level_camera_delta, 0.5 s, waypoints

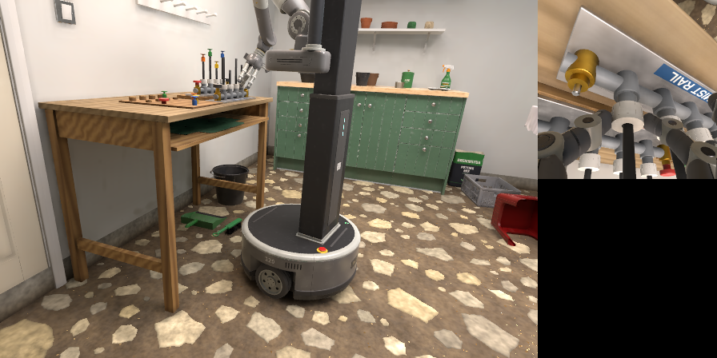R -150 70 1911, -48 87 -13, 19 -5 -98, 32, tips 0 -28 175, 30 99 175, 0 26 177, -30 105 172. Base. Camera 999, 1 32 95, 100 -5 0

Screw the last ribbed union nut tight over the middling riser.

R499499500500525500486t500517494i500496501m500474489r500500500 B500500500
